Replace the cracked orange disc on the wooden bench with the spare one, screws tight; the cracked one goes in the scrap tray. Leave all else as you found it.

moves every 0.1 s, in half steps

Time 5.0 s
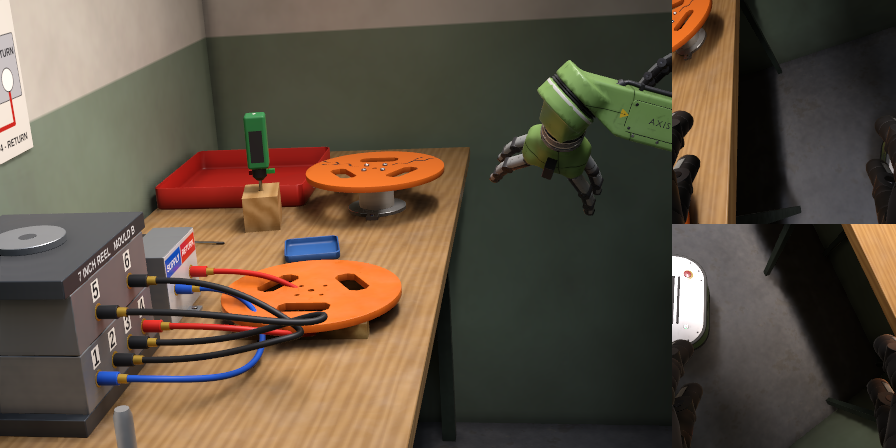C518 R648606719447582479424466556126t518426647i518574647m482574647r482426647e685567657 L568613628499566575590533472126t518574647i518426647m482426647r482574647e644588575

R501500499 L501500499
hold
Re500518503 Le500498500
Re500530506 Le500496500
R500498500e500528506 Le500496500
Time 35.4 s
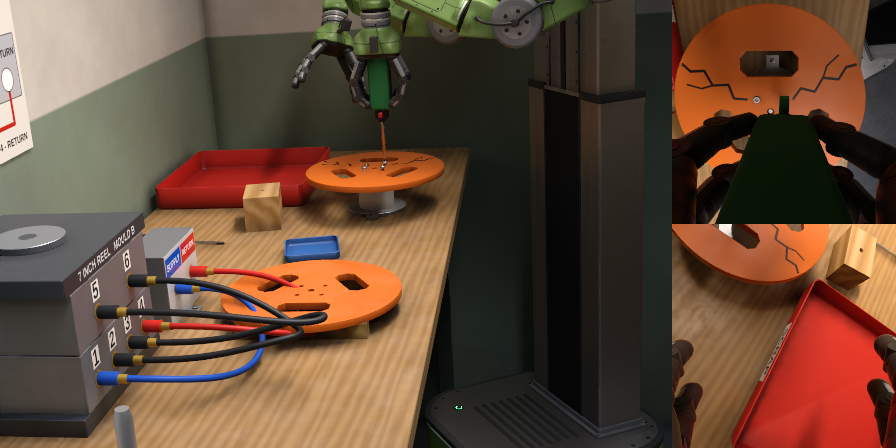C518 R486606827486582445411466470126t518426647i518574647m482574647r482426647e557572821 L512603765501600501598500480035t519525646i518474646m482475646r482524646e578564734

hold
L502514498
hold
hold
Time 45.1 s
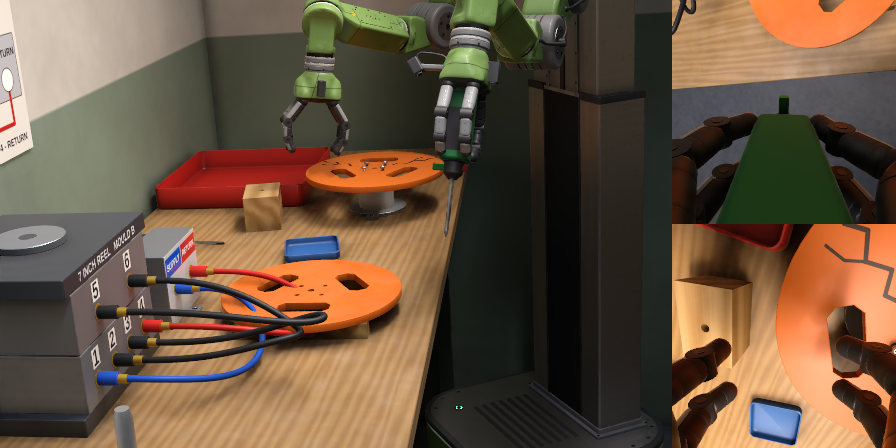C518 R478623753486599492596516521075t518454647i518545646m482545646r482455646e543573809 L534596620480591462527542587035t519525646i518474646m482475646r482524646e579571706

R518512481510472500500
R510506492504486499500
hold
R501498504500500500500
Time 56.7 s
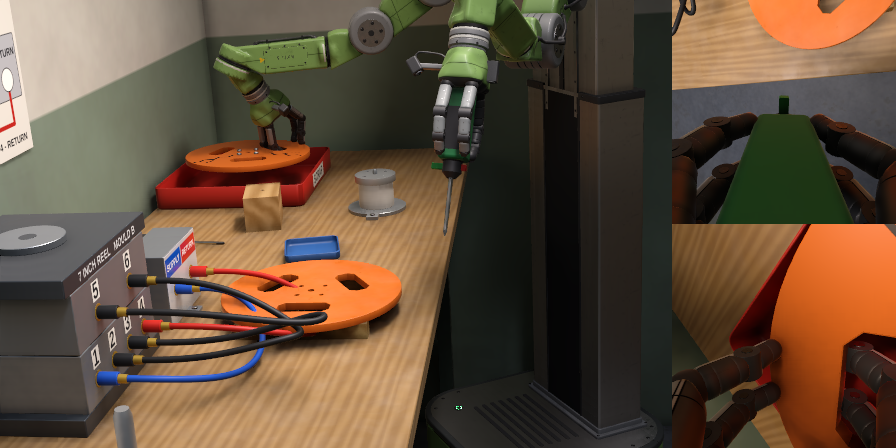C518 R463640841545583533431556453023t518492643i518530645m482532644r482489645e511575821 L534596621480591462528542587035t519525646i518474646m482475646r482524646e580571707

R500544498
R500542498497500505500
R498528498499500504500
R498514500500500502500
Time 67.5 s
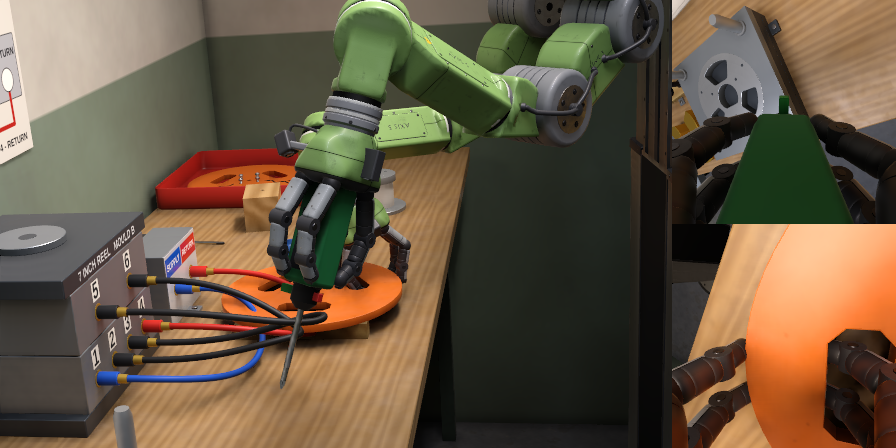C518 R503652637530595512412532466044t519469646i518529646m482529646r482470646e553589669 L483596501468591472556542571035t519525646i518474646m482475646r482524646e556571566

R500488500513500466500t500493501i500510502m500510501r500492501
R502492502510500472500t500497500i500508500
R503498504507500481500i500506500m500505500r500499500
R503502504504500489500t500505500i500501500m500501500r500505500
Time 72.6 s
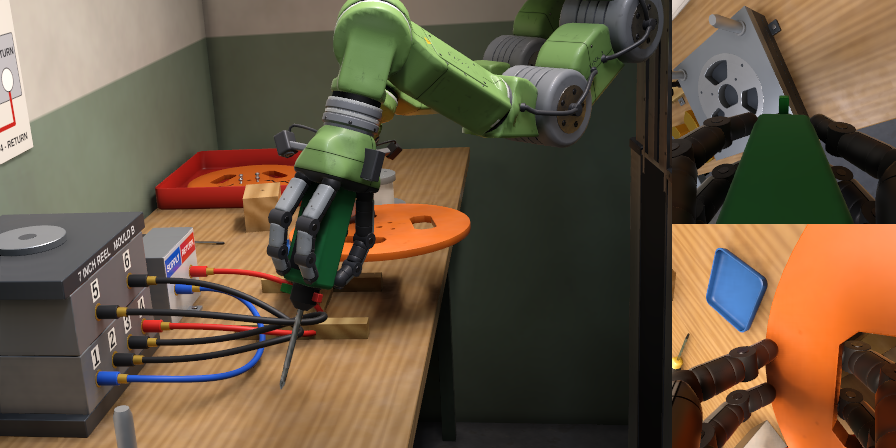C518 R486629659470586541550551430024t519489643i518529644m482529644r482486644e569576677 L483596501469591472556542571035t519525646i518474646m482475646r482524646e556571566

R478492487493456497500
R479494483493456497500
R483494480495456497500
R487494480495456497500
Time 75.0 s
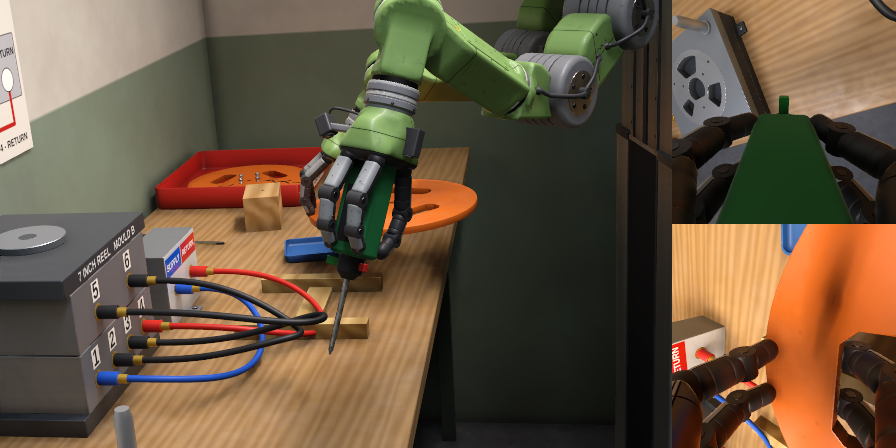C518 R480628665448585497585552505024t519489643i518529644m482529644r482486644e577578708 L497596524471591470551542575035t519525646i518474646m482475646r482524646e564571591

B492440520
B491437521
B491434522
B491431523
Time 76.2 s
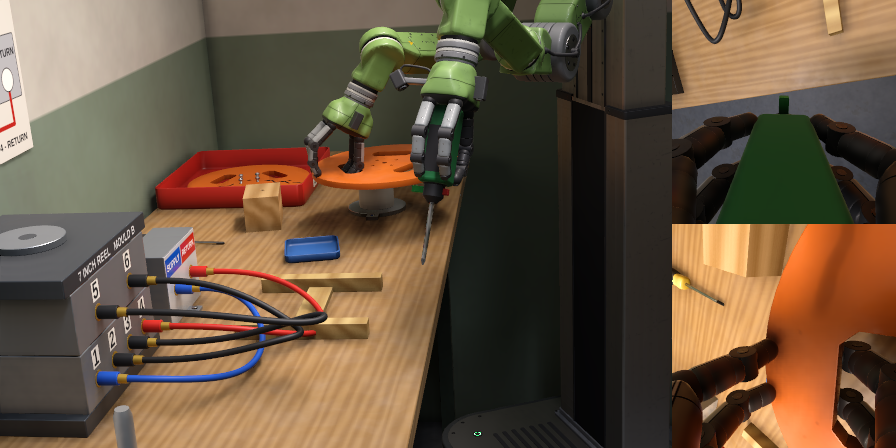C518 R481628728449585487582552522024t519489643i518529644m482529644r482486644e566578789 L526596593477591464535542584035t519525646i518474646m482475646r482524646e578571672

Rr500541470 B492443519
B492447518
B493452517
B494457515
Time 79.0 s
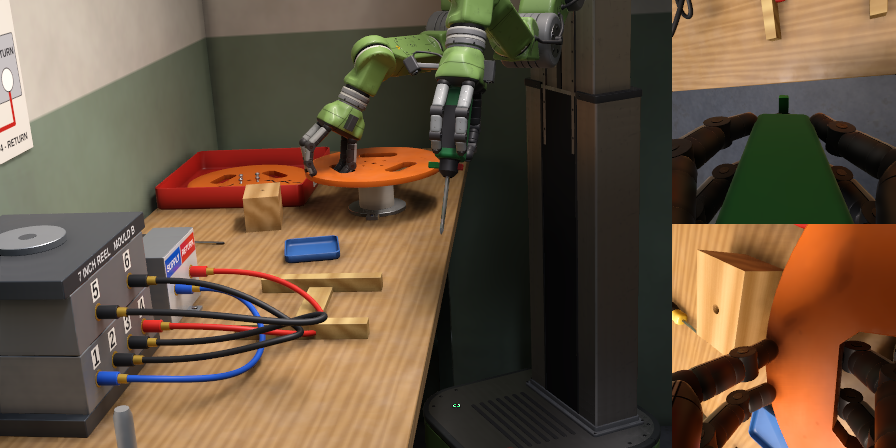C518 R477635751448584481578555529023t519489643i518528644m482529644r482486643e556580825 L533596623480591462527542587035t519525646i518474646m482475646r482524646e578571709

R504510503
hold
hold
R503496505
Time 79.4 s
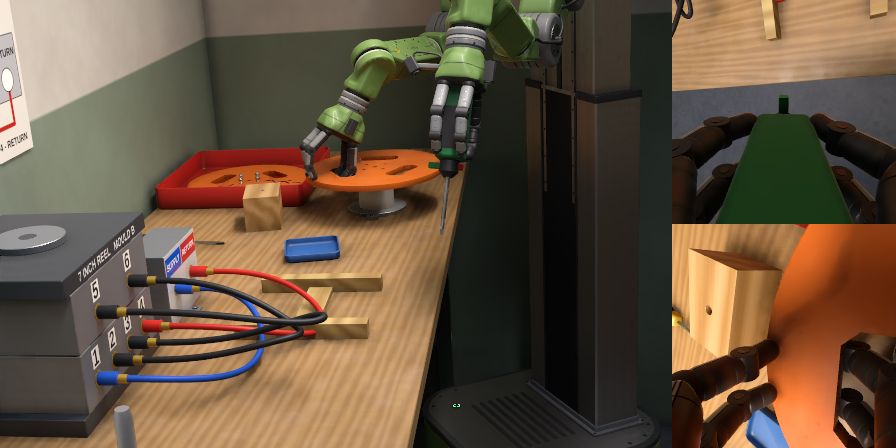C518 R477637751449584481579555528022t519490642i518528644m482528644r482487643e556581825 L533596623480591462527542587035t519525646i518474646m482475646r482524646e578571709

hold
R503500505t500520489i500466488m500465488r500533478
R503498505504498491500t500507497i500487498m500487498r500513495
R505494505505500485500t500499500i500499501m500499501r500499500
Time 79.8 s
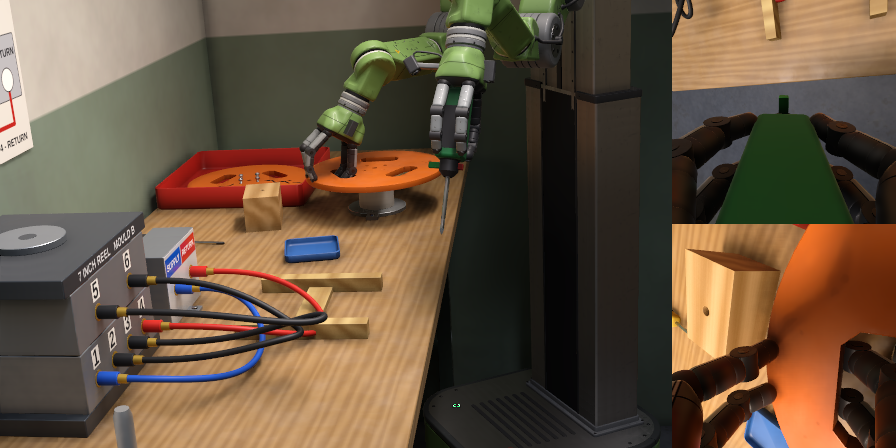C518 R477637751450585482580553529026t519489643i518531646m482531646r482486644e556581825 L533596623480591462527542587035t519525646i518474646m482475646r482524646e578571709

R507490504508500483500t500499500i500499500m500499500r500499500
R507490504508500483500t500499500i500498499m500498499r500499500
Rt500499500i500497499m500497499r500498501
R505494505502500488500t500493501i500499498m500500498r500492501
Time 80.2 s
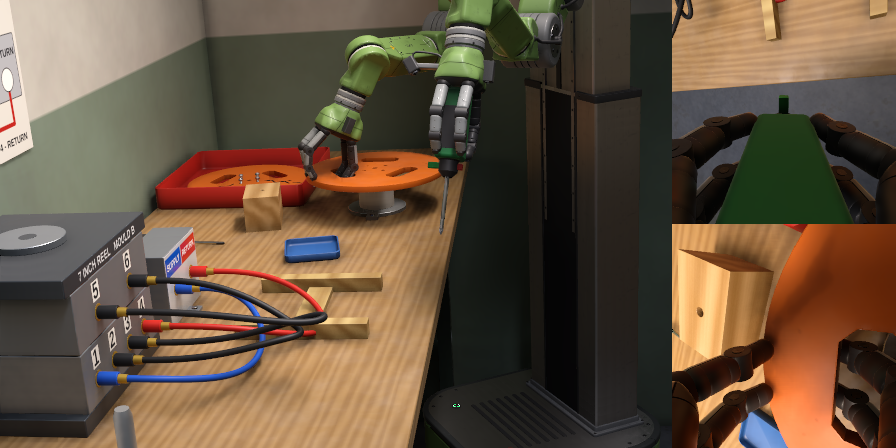C518 R478637751455588484583548530034t519485643i518536647m482536647r482483643e554580822 L533596623481591462527542587035t519525646i518474646m482475646r482524646e578571709

R503496505505500485500t500480503i500506499m500506499r500481503
R502498502508500479500t500470503i500513499m500513499r500472503
R502504502510500471500t500469502i500514500m500514500r500475502
R502508502511500466500t500488500i500512499m500512499r500490500
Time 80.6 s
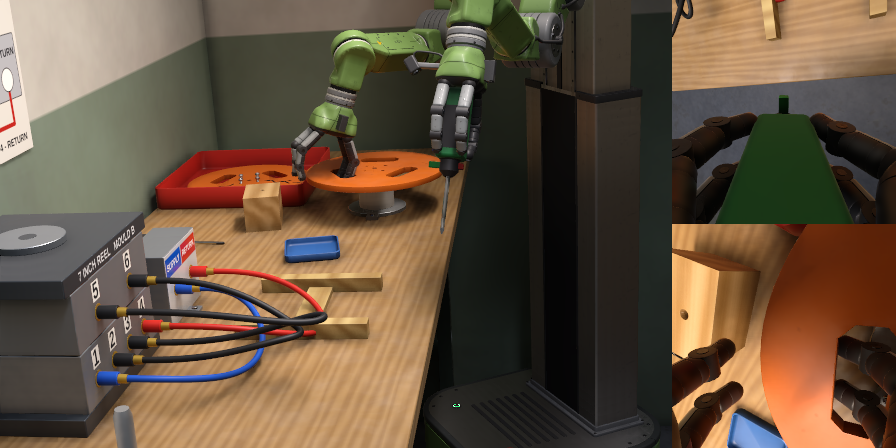C518 R478637751469594489589533532076t519454646i518546646m482546646r482457647e550578818 L533596623480591462527542587035t519525646i518474646m482475646r482524646e578571709

R501510504514500464500t500501500i500509499m500510499r500500499
R505502505513500466500t500507500i500507499m500508499r500504500
R511466506509500475500
R514434509505500487500m500505500
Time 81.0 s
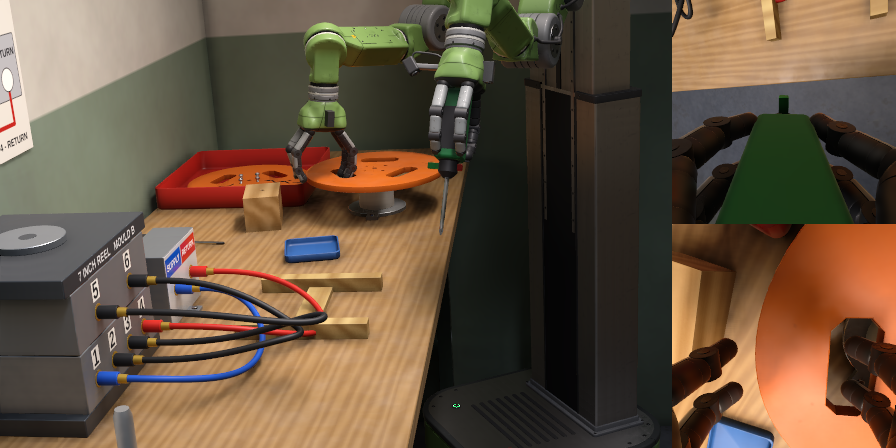C518 R479633752489599496594512533077t519459646i518553646m482553646r482459646e541574810 L533597623481591462527542587035t519525646i518474646m482475646r482524646e578571709

R511430508500500498500i500497501m500497501
R507448506499500506500i500493501m500492501 Li501549471m501548472r501453471
R502472502t500500501i500491501m500491501 Li501549471m501548472r501453471
Ri500492500m500492500 Li501549471m501548472r501453471
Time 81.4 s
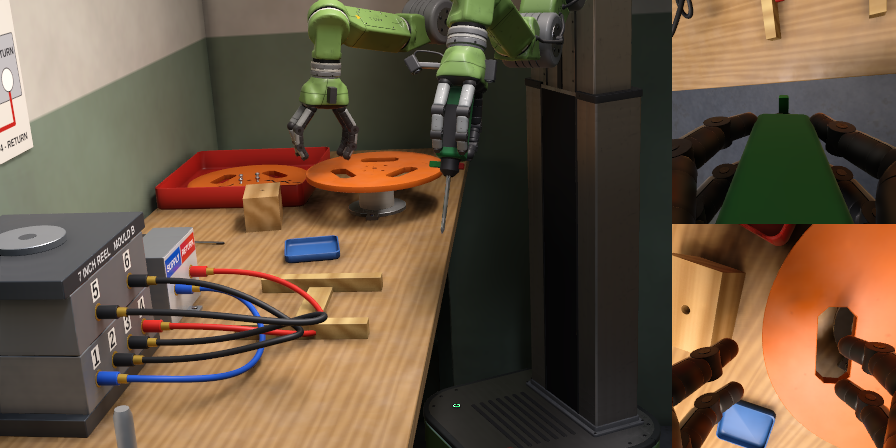C518 R480624752487599495593514533070t519460646i518546647m482546647r482460646e542571810 L534596623480591462527542587035t519525646i518474646m482475646r482524646e578571709

Ri500493500m500494500 Li501549471m501548472r501453471
Rm500495500 Lt499465483i501549471m501548472r501453471
Li501549471m501548472r501453471
Rt500495501i500504501m500503501r500495501 Li501549471m501548471r501453471
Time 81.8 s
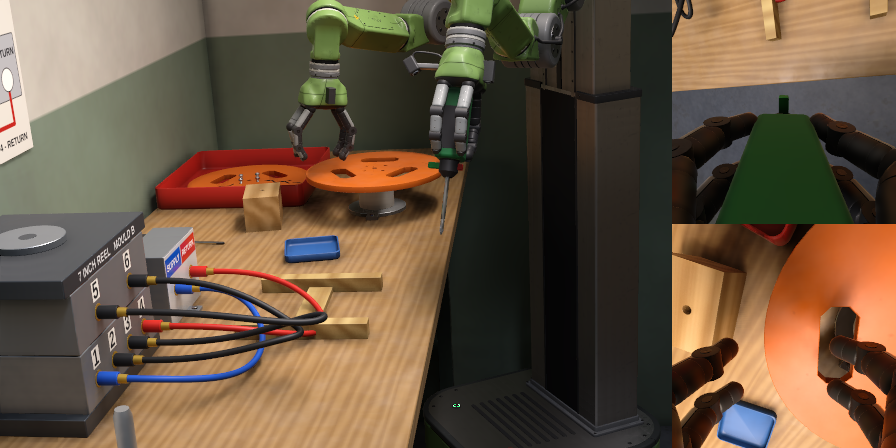C518 R480624752487599496593514533065t519459647i518541647m482541647r482460646e542571810 L533596623480591462527542587035t519525646i518474646m482475646r482524646e578571709

R503498505t500484502i500515502m500515502r500484502 Li501549471m501548471r501453471
Rt500476501i500526501m500526501r500473501 Li501549471m502548471r501453471
Rt500472499i500528499m500528499r500472499 Li502549471m502548471r502453471
Li502549471m502548471r502453471
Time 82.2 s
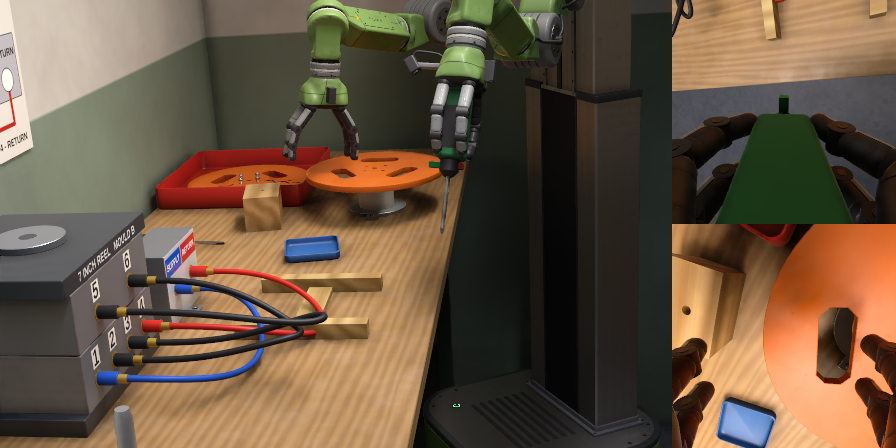C518 R480624752487599496593514533121t519431648i518568648m482568648r482432648e542571810 L533596623480591462527542587035t519525646i518474646m482475646r482524646e578571709

Rt500489498 Li502549471m502548471r502453471
Rr500497499 Li502549471m502548471r502453471
Rt500500499 Li502549471m502548471r502453471
Rt500504500i500498500m500498500r500503500 Li502549471m502548472r502453471
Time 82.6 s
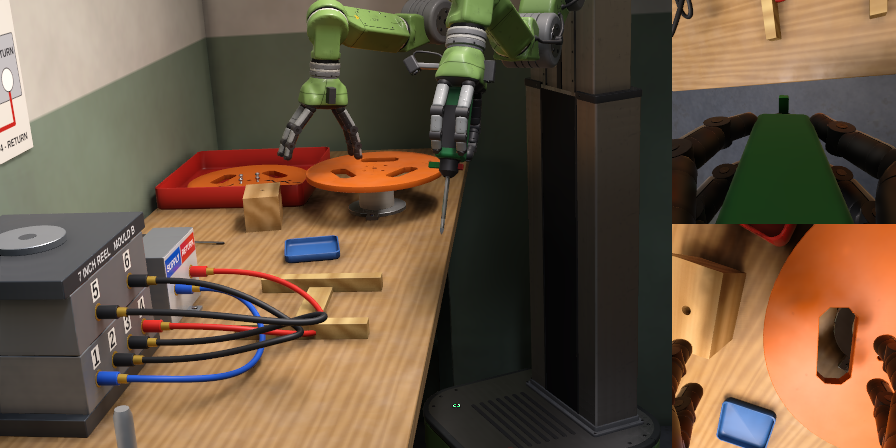C518 R480624752487599496593514533126t519426647i518573647m482573647r482427646e542571810 L533596623480591462527542587035t519525646i518474646m482475646r482524646e578571709

R498500508498502502500t500509500i500492500m500492500r500509500 Li502549471m502548472r502453471
R493502513496504501500t500512500i500489500m500489500r500512500 Li502549471m502548471r502453471
R488506520496508501500t500511500i500489500m500490500r500511500 Li502549471m502548471r502453471
R482508527493510503500t500508499i500490499m500490499r500511499 Li502549471m502548471r502453471
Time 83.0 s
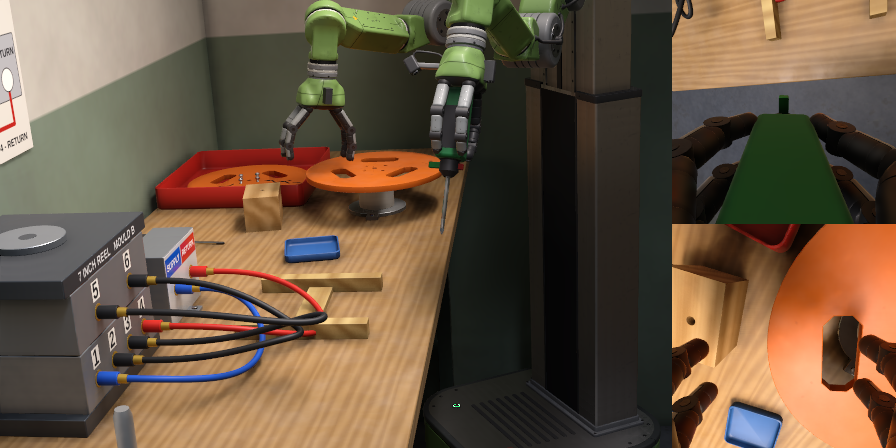C518 R478625755486599494594515529106t519439647i518561647m482561647r482440647e542572811 L533596623480591462527542587035t519525646i518474646m482475646r482524646e578571709

R477510534491514502500t500506500i500490500m500490500r500511500 Li502549471m502548472r502453471
R474508537491516504500t500505500i500489500m500490500r500512500 Li502549471m502548472r502453471
R471506539493518505500t500506500i500488500m500489500r500513498 Li502549471m502548471r502453471
R471504541493518503500t500507500i500489498m500489499r500512494 Li502549471m502548471r502453471
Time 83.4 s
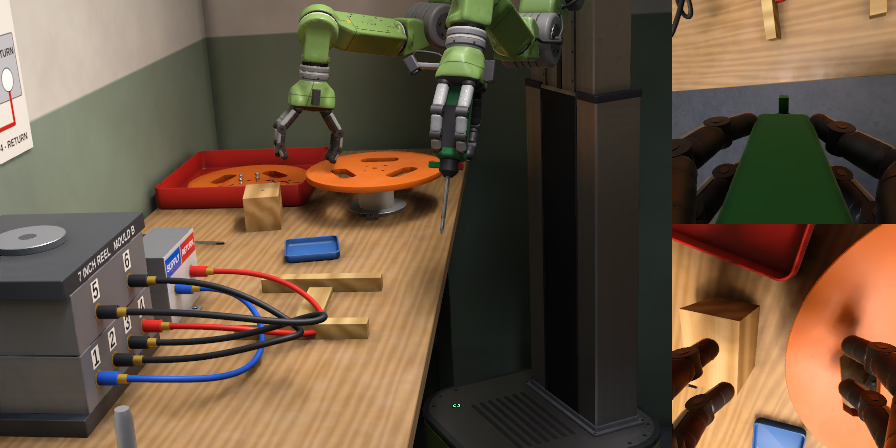C518 R472627762483598490597519516085t519446647i518548647m482549647r482455646e544574815 L533596623480591462527542587035t519525646i518474646m482475646r482524646e578571709

R469502540493518503500t500508500i500489493m500490495r500513489 Li502549471m502548471r502453471
R469500542493518505500t500508500i500488487m500488489r500513486 Li502549471m502548472r502453471
R469500542495518505500t500508497i500488486m500488485r500511490 Li502549471m502548472r502453471
R469500542495520503500t500509493i500489490m500489488r500510494 Li502549471m502548471r502453471
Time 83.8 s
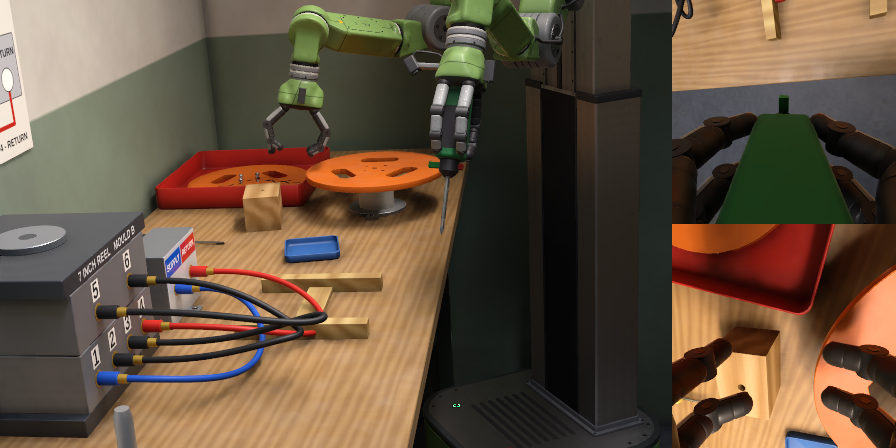C518 R465628771479597488598522502059t519457645i518532633m482533635r482470632e545575817 L533596623480591462527542587035t519525646i518474646m482475646r482524646e578571709

R469500542495520503500t500509489i500490495m500490493r500509498 Li502549471m502548471r502453471
R469498542495520503500t500512487i500490499m500490498r500512500e497498505 Lt498465482i502549471m502548471r502453471
R468498544497518504500t500511491i500488500m500489500r500505500e495496505 Li502549471m502548472r502453471
R468498544497520504500t500509495i500495500m500490500r500505500e491500502 Li502549471m502548472r502453471
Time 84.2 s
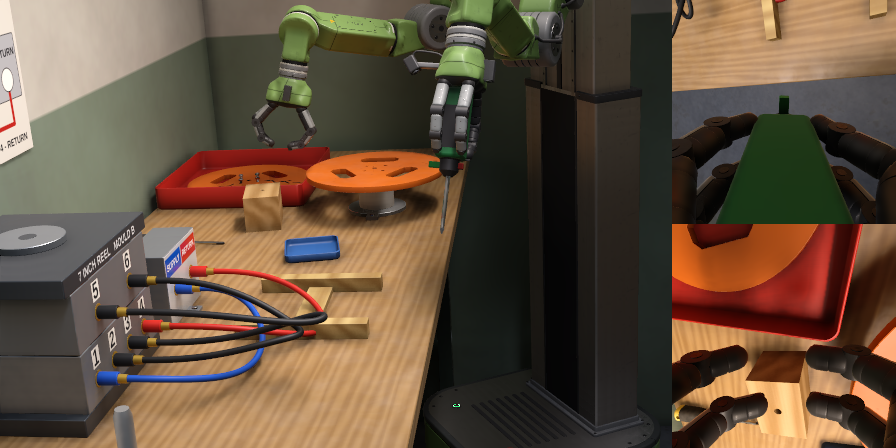C518 R458627780475596488596523488033t519471632i518520631m482521631r482480631e544575818 L533596623480591462527542587035t518525646i518474646m482475646r482524646e578570709

R469500542498520502500t500506498i500495500m500495500r500504500e489502502 Li502549471m502548471r502453471
R469500542498520502500t500505499i500497500m500496500e485500501 Lt500465483i502549471m502548471r502453471
R469498542498520500500t500505500m500498500r500502500 Li502549471m502548471r502453471
R466498544498520500500t500507500 Li502549471m502548471r502453471
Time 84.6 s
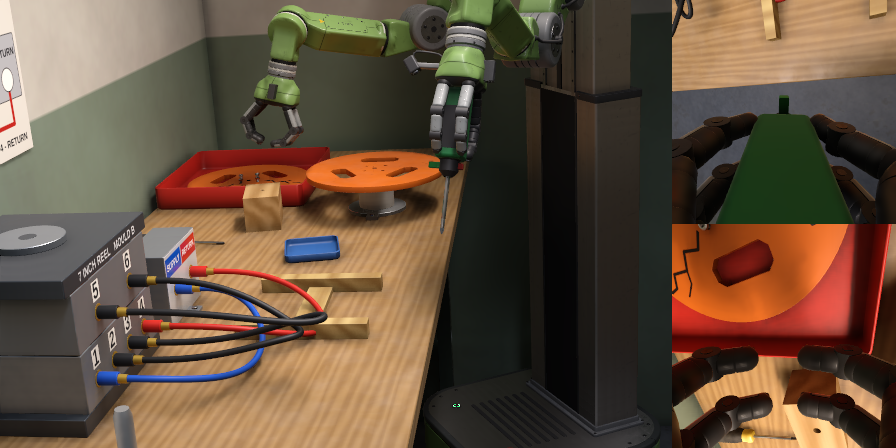C518 R451627788474596490593523473023t519477631i518517631m482516631r482484631e541575819 L533596623480591462527542587035t519525646i518474646m482475646r482524646e578571709

R466498544498518498500t500506500 Li502549471m502548471r502453471
R467498542498518498500t500505500 Li502549471m502548471r502453471
R469502542499520496500t500502499i500496498m500496498r500504498 Li502549471m502548471r502453471
R469506542499520496500t500502500i500500499m500500499r500500499 Li502549471m502548471r502453471
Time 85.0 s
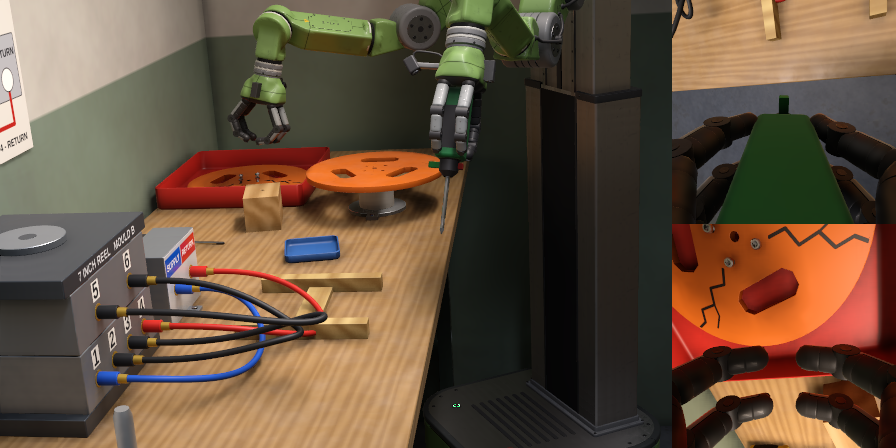C518 R443628797475597492589520460016t519483630i518515630m482515630r482485630e535574819 L533596623480591462527542587035t519525646i518474646m482475646r482524646e578571709

R469514540499518494500m500501500 Li502549471m502548471r502453471
R471522539500518492500i500502501m500502501r500498501 Li502549471m502548471r502453471
R472530537500516490500 Li502549471m502548471r502453471
R472534535500516490500 Li502549471m502548471r502453471
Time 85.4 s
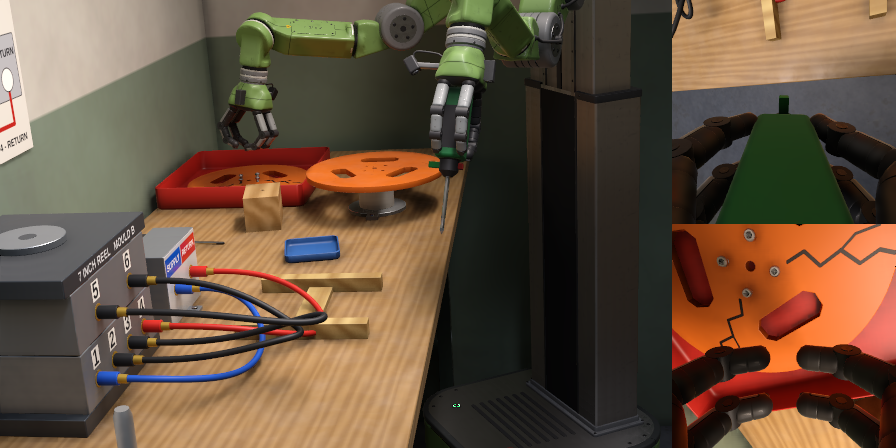C518 R437634805481598494585513449016t519484631i518516631m482516630r482484631e526574819 L533596623480591462527542587035t519525646i518474646m482475646r482524646e578571709

R475536533500516490500 Li502549471m502548471r502453471
R477540532499514487500 Li502549471m502548471r502453471
R477542530499512487500 Li502549471m502548471r502453471
R478540526501512488500 Li502549471m502548472r502453471
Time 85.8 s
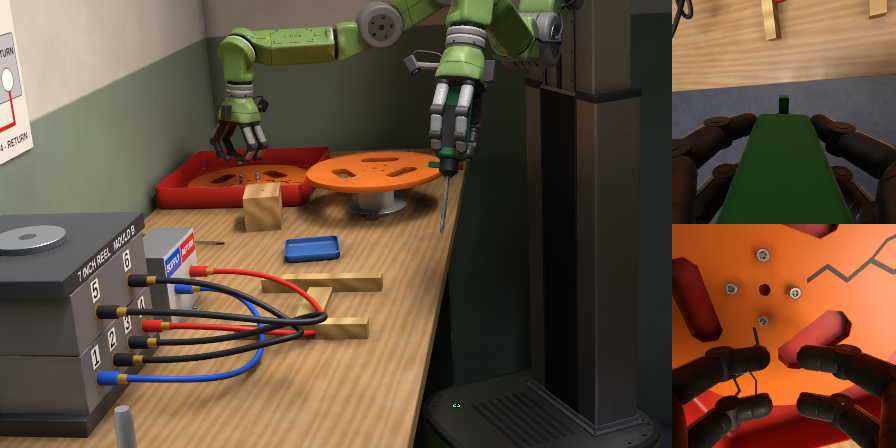C518 R432643811490599495580505440016t519484631i518516631m482516630r482484631e516572821 L533596623480591462527542587035t519525646i518474646m482475646r482524646e578571709

R483534523500510490500 Li502549471m502548472r502453471
R486528519500508492500 Li502549471m502548471r502453471
R491520514499506494500 Li502549471m502548471r502453471
R496512509501504496500 Li502549471m502548471r502453471
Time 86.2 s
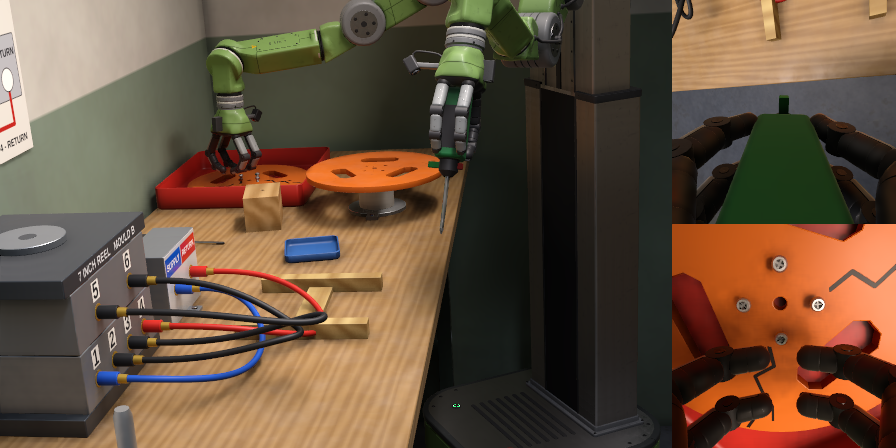C518 R429649815496600495577500436016t519484631i518516631m482516630r482484631e507570821 L533596623480591462527542587035t519525646i518474646m482475646r482524646e578571709

Li502549471m502548472r502453471
R502500502 Li502549471m502548472r502453471
Li502549471m502548471r502453471
Li502549471m502548471r502453471
Li502549471m502548471r502453471
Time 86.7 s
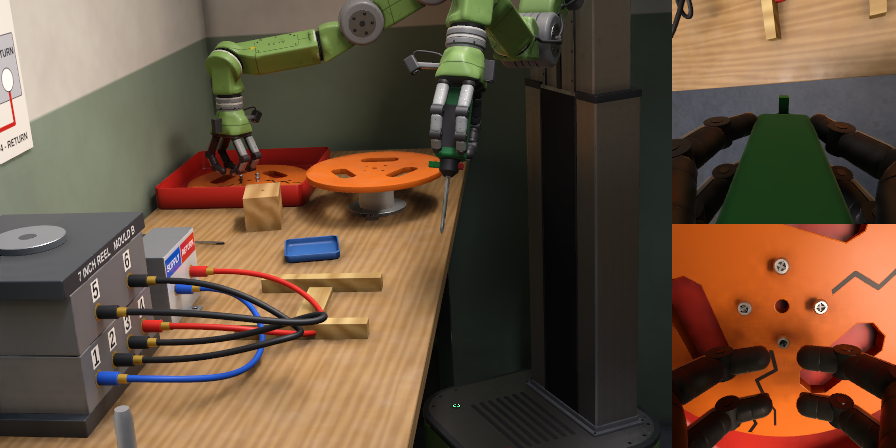C518 R429649815497600496576500435016t519484631i518516631m482516630r482484631e506569821 L533596623480591462527542587035t519525646i518474646m482475646r482524646e578571709

Li502549471m502548472r502453471
R502498500 Li502549471m502548472r502453471
Li502549471m502548471r502453471
R502498500 Li502549471m502548471r502453471
Li502549471m502548471r502453471
Li502549471m502548472r502453471
Li502549471m502548472r502453471
R502504502 Li502549471m502548471r502453471
R502514502 Li502549471m502548471r502453471
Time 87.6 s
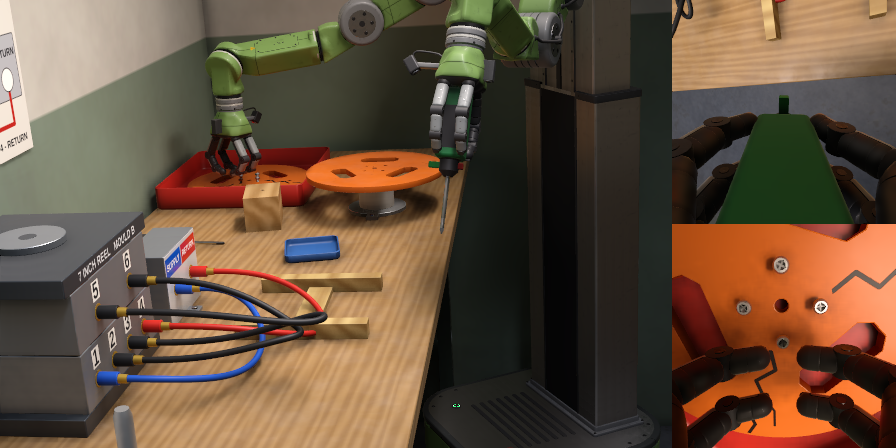C518 R429650815497600496576500435016t519484631i518516631m482516630r482484631e506569821 L533596623480591462527542587035t519525646i518474646m482475646r482524646e578571709

R502520502500502500500 Li502549471m502548471r502453471
R502520502 Li502549471m502548472r502453471
R502516502 Li502549471m502548472r502453471
R502506502 Li502549471m502548472r502453471
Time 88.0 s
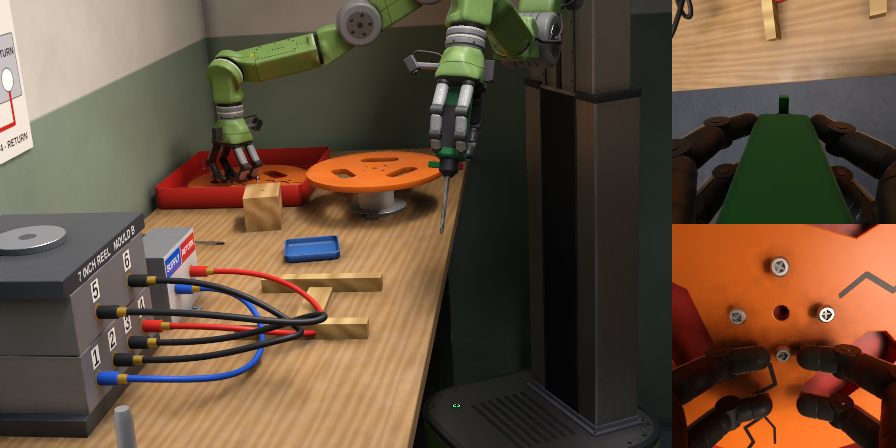C518 R429654815497600496576500435016t519484631i518516631m482516630r482484631e505570821 L533596623480591462527542587035t519525646i518474646m482475646r482524646e578571709

Li502549471m502548471r502453471
Rt500503500i500497500m500497500r500503500 Li502549471m502548471r502453471
Rt500505500i500495500m500495500r500505500 Li502549471m502548472r502453471
Rt500505500i500495500r500505500 Li502549471m502548472r502453471
